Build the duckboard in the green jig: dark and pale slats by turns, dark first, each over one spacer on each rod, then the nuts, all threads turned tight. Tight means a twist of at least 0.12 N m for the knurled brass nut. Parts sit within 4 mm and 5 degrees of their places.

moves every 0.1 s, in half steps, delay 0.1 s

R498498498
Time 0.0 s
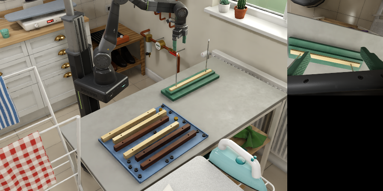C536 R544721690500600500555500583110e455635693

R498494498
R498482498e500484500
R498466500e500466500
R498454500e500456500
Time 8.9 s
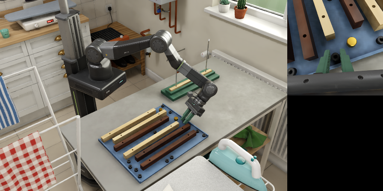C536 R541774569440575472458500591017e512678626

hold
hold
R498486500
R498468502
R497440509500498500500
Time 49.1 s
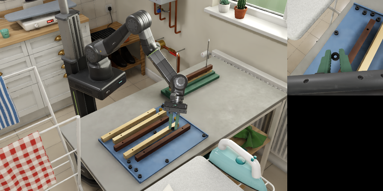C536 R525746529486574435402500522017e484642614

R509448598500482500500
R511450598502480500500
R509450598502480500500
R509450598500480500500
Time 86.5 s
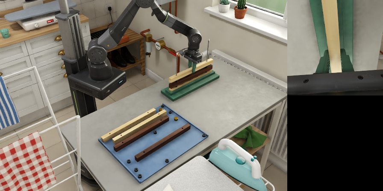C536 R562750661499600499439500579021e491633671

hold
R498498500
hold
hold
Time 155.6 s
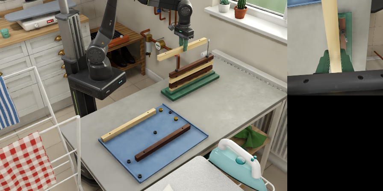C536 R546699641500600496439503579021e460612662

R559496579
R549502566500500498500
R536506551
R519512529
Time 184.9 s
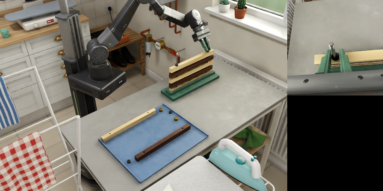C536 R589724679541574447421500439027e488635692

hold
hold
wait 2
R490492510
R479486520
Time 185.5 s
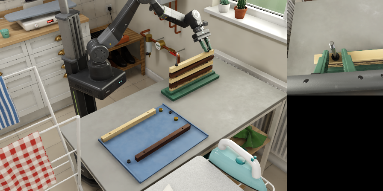C536 R589725679541574447421500439027e488635692

R467476530502500500500
R459468530502502502500
R454456502502506502500
R451448466505512503504
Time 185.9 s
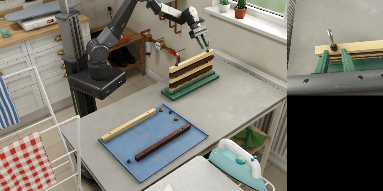C536 R582719685540575447420500440027e481629693

R448444434507516505500
R442448417507518505500
R441460409509522504500
R442472405509524506500
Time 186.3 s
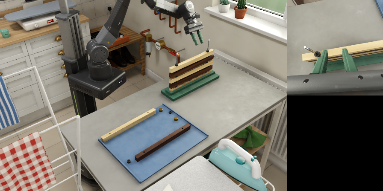C536 R572709673533578447415500448031e473621686

R443486400509526506500
R445498398511526506500
R447508398513528504500
R449516397513530504500
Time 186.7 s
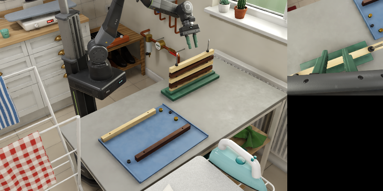C536 R560706652520583448406500465031e467616676

R451524399513530504500
R452530401513530504500
R454536403515532503500
R458540404514532501500
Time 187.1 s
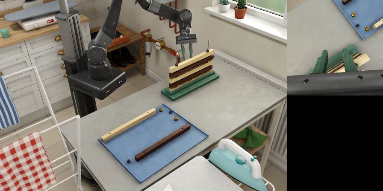C536 R550711630507589454401500486031e466615667

R460542404514532499500
R461546405514532499500
R461548407514532498500
R463548407514532498500
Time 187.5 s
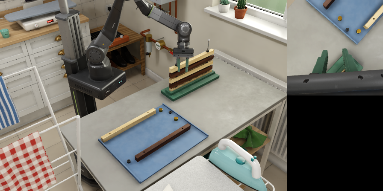C536 R541721610496593465401500511031e470617656

R463548407514532498500
R463548407513532496500
R465548409513532494500
R465548409513530494500
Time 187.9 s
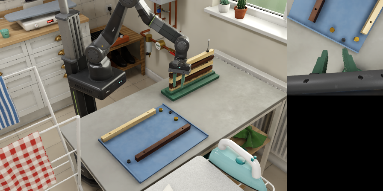C536 R534732589491597477406500534031e475622643

R467548408513528494500
R467548406511528494500
R467548406509528492500
R467548408509526492500
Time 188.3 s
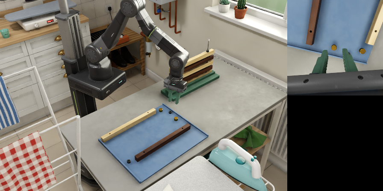C536 R526744567492599489418499557031e478632623

R467546408509524492500
R467548406507522493500
R467548406505520493500
R470548410505518493500
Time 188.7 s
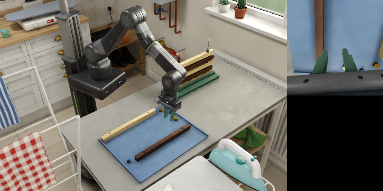C536 R520753549496600496428500569031e478639611

R474544421505516495500
R477540439503512495500
R485532464
R494522487
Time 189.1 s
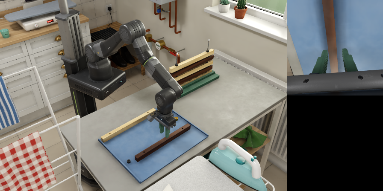C536 R514764531500600501436499577031e477651597

R500512500
hold
hold
hold
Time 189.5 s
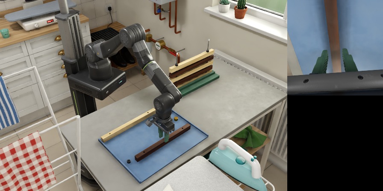C536 R513767529500600500436500577031e477654595

hold
hold
R501498506
hold
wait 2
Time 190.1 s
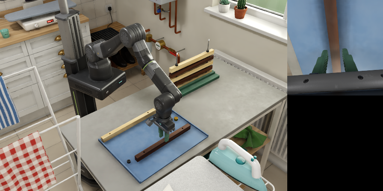C536 R514767530500600500436500577031e477653595

R500510502
R500524502
R500532502
R500528502500502500469
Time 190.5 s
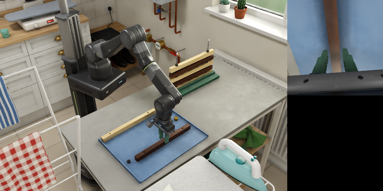C536 R514771530500600500436500577031e478655595

R498518502
R498508502
hold
hold
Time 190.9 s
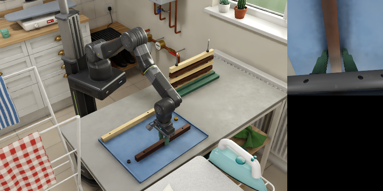C536 R514774530500600500437500578031e479658593

hold
hold
hold
hold
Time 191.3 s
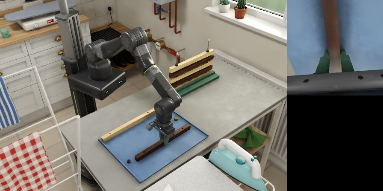C536 R514774530500600500437500578021e479658593

R500486502
R501468504
R502442510
R506422521
R515422548
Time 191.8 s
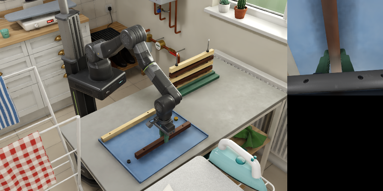C536 R514768531500600500437500578021e478654595

R526434575
R533442592
R533444594
R531446594
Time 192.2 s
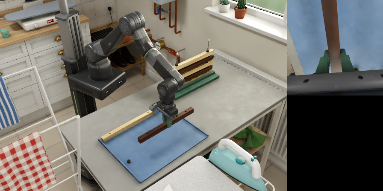C536 R519754544500600500437500578021e476641607

R531446594500500500500
R533444596
R533444596500500502500
R533446594
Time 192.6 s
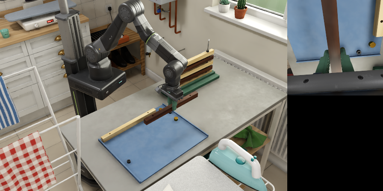C536 R526742565500600499437500578021e475630622

R531446594
R531446594500500500500
R531446594
R533446594500502500500
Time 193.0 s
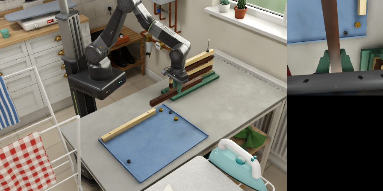C536 R534731585499600499437500578021e473623635

R533448594500502500500
R533450594498500498500
R533450594
R531450596
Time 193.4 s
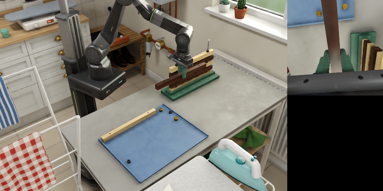C536 R541720605499600498438501579021e470618647

R531452596500500500500
R533454596
R534456598498502498500
R534456598
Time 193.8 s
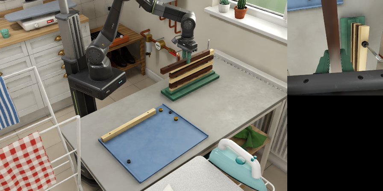C536 R549710626499600497438502579021e468616656

R532460598
R533464596
R533470594500500498500
R526478579
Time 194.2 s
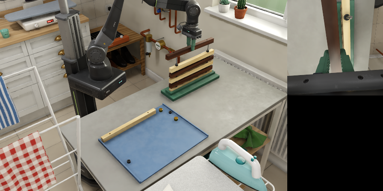C536 R557702647500600495439503579021e469616665

R519490560
R510502535500500500500
R503512518
hold
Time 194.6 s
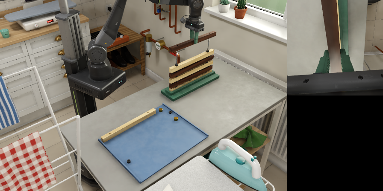C536 R562700661500600495439504579021e472618670

R496502501
hold
hold
hold
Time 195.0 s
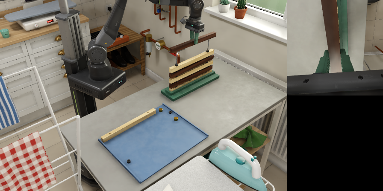C536 R562701662500600495439504579021e472618671

hold
R495498497
R495498495
hold
R496496499
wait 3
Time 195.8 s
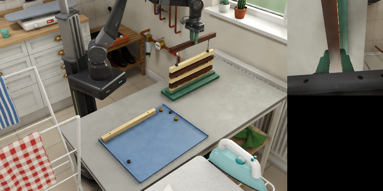C536 R562701661500600495439504579021e472618670

R498502500
R496506501
R496508501
R498508498
R498508498
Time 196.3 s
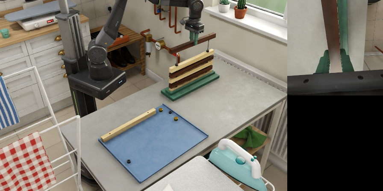C536 R562703661500600495439504579021e472618670

R496508501
R496508501
R496508501
R498510500
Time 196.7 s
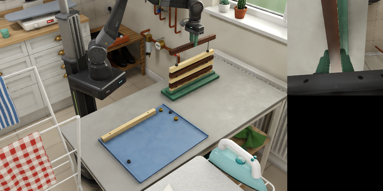C536 R562705661500600495439504579021e473619671

R498510500
R496508501
R496508501
R498508498
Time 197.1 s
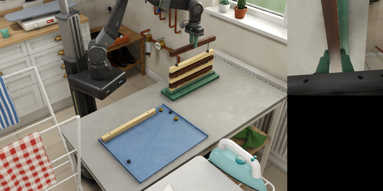C536 R562708661500600495439504579021e474619671

R498504498
hold
hold
hold
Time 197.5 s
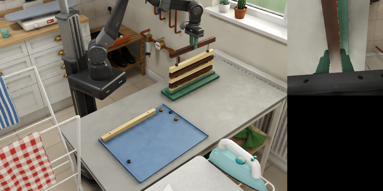C536 R562709661500600495439504579021e474619671

hold
R498510498504500499500
R498524498506500501500
R496544499506500501500
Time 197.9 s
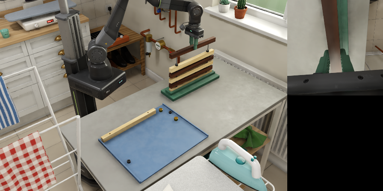C536 R562711661501600497439503579021e474620670

R496554499506500501500
R496546499
R498530498502500500510
R496514499
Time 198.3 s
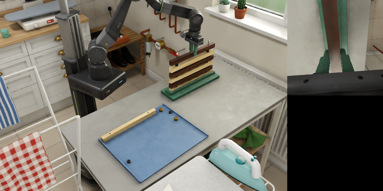C536 R562721661500600500439500579021e478622670

R496506499
hold
hold
hold
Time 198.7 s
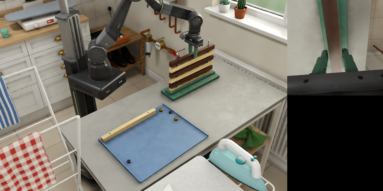C536 R562723661500600500439500579031e479623670

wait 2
R498484500
R496468499
R492446491
R486434478
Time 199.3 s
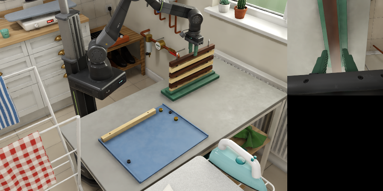C536 R561719661500600500439500579031e478622670

R473444452500498500500
R461466428500498500496
R452494413500496500500
R449518410500494500500
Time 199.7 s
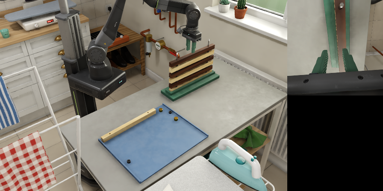C536 R556709649500600500438500579031e471617665

R452538411498494500500
R454550415498496500500
R455558421500494500500
R458564424500494500500
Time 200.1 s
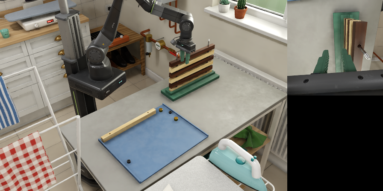C536 R546718630500600500435500576027e468616658

R460568426498494500500
R461572430498494500500
R461576432500494500500
R462576434500494498500
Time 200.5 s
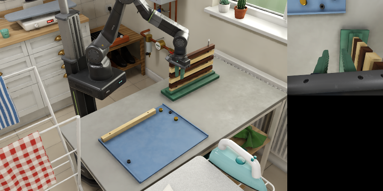C536 R537734615500600501431499573027e471619650

R464578435498494498500
R464580437498494500500
R465582439500494500500
R467578441
